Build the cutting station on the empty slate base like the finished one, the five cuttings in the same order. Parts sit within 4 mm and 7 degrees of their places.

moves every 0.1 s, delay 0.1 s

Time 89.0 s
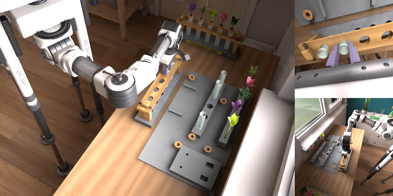C553 R525746469499600500454500411024e483678390

hold
hold
hold
R500494500
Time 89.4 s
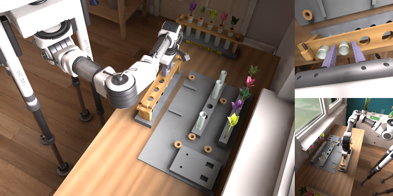C553 R525746469499600500454500411038e483679390

R500484500
R504477490500500500510
R512475473e484489487
R518479460500501500500e479490483
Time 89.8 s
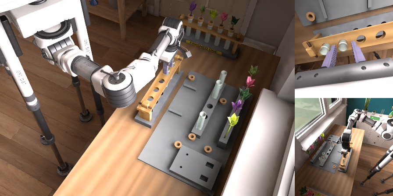C553 R526739466499600500454500411038e482676389

R521485453e479495483
R522490451e481501484
R522492450e483500487
R522494451
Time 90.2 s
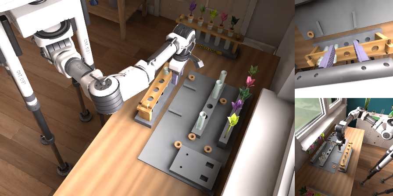C553 R534733448499600500453500412048e473674382

R523495452499501500500
R524497456
R524500459e498502498
R524504463e501503500
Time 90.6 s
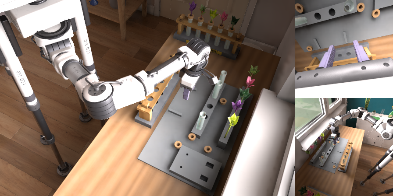C553 R544731425499600500453499412048e468676378

R526507468e506505503
R524510475
R520511483
R514508490499501499500
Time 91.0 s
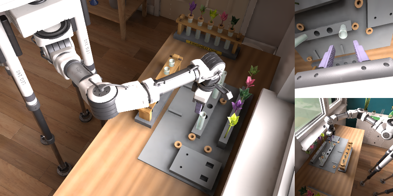C553 R554734412499600500453499412048e471678379

hold
R501501499
hold
hold
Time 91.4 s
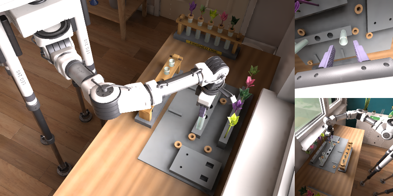C553 R557736410500600499452499412048e473680380

R500507501500500500496
R500514501
R500520500
R501522500e500509499
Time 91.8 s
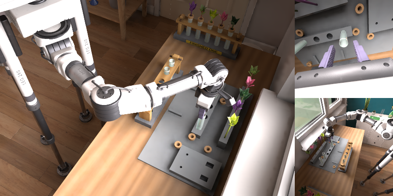C553 R557740410499600499452499412048e473681380

R501519500e499506499
R500513500
R500507500
R500502500
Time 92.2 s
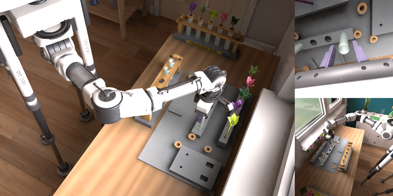C553 R557747410499600499452499412044e473685380

R500500500500500500497
hold
R500499500500500500496
hold
R500500500500500500496
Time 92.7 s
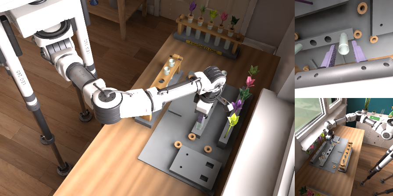C553 R557747410499600499452499412040e473685380

hold
R500500500500500500496
hold
R500500500500500500496
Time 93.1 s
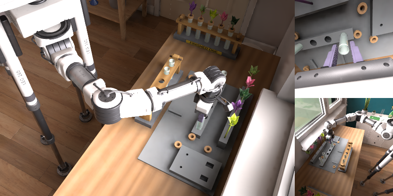C553 R557747410499600499452499412032e473685380

hold
R500500500500500500496
hold
R500500500500500500496
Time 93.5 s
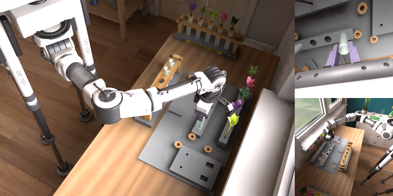C553 R557747410500600499452499412025e473685380

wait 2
R500499500
R500494500
R500488500
R500481500
R500477500
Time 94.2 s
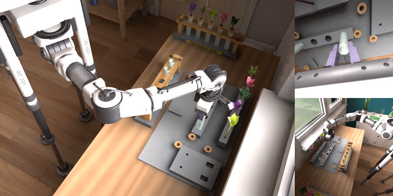C553 R557745410500600499452499412024e473684380

R500480500
R500486500
R500493500
Re499497500
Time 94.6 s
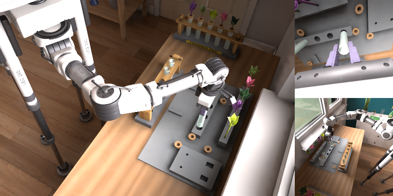C553 R557737410500600499452499412024e473681380

hold
hold
R494494503
R487487507
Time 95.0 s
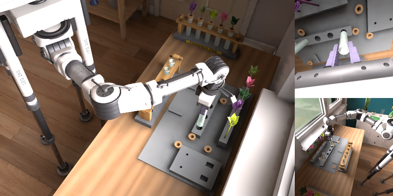C553 R557736410500600499452499412024e473680380

R479478512e487486494
R473472518e484481494
R470471522e484481495
R468472525e486483496
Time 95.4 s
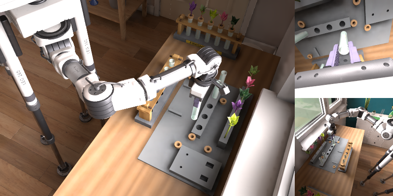C553 R549727415500600499452499412024e468674378

R468476528501499501500e488485497
R469480532e491486499
R470486536e496488502
R472492539e500490504
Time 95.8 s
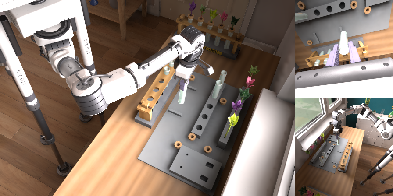C553 R536717427500600499453500412024e462667377

R475497541500499500500e505492506
R477501541e509494508
R478503539e511495509
R481504534e511496509
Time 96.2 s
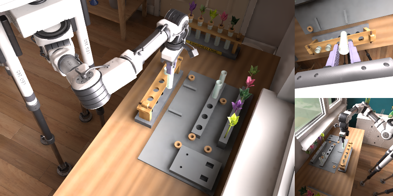C553 R525715445500600499454499411024e464663379

R487506524e509498507
R493508514e505499504
R497506506e502501501
hold
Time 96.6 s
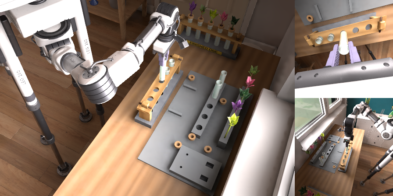C553 R519718456500600499454499411024e468662382

hold
R500499500
R500500500
R500504500500499500500
R500509499
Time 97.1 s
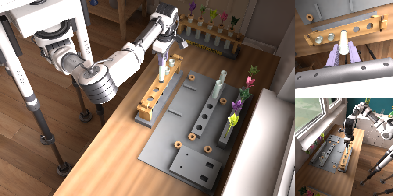C553 R518718456500600499454499411024e468662382

R500510499
R500510500
R500517500
R500525500
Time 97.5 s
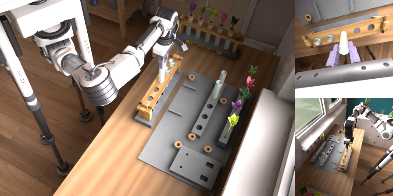C553 R518722456500600500454499411024e468665382

R500532501
R500536500e505514499
R500532500e504511499
R500524500
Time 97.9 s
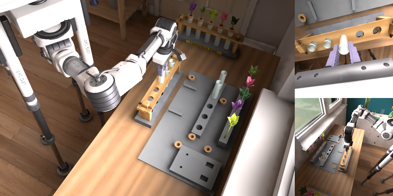C553 R518736456500600499454499411024e470671381

R500516500
R500511500
R500509500
R500509500
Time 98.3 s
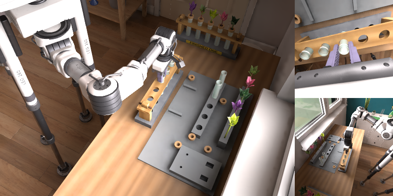C553 R518744456500600499454499411024e472674381

R500506500
hold
hold
R500502500500500501514
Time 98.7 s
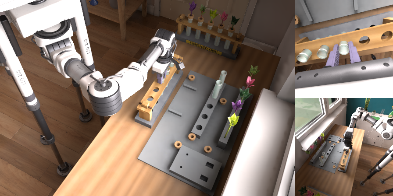C553 R518746456500600499454499411024e472675381

hold
hold
hold
hold
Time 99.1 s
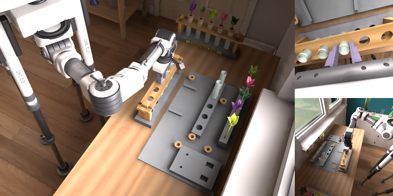C553 R518746456499600499454499411035e472675381

hold
R499494500
R500484500
R509475499500500500510e499487503
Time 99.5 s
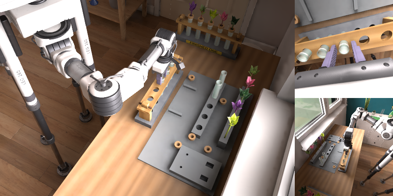C553 R518745456499600499454499411038e472675381

R524472498e505487508
R539477497500501500500e513492513
R550488497e520501516
R554497496e523504519
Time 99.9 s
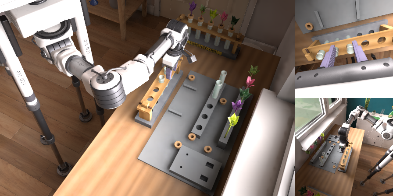C553 R531734455499600500454499411048e474671384

R555502496
R555503496500500499500
R555504496500501499500
R555504496
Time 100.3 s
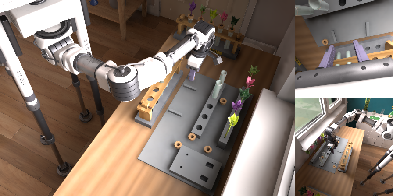C553 R554734453499600500453499412048e485674393

R555505496e526508534
R547504496
R535503497
R521502498
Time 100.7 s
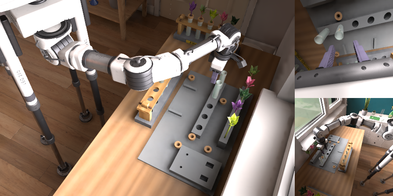C553 R576736451498600500453499412048e496678407

R509501499
hold
hold
R500507500500500499496
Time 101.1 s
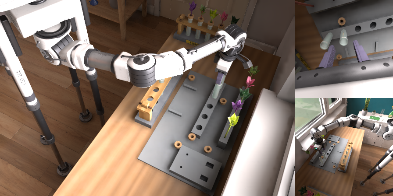C553 R579736451499600500453499412048e499679411

R500514500
R500519500500501500500
R500521500
R500518500e501505500
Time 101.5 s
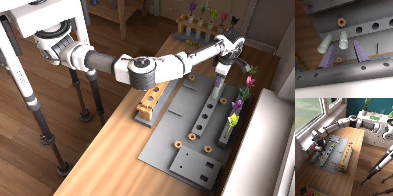C553 R579741451500600500452500412048e499682410

R500513500e502503501
R500506500
hold
R500500500
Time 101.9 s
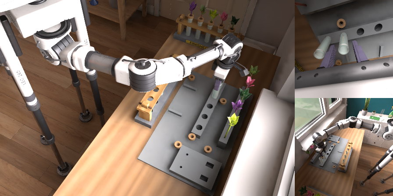C553 R579747451500600500452500412044e499684410

R500500501500500500496
hold
R500500500
hold
R500500500500500500496
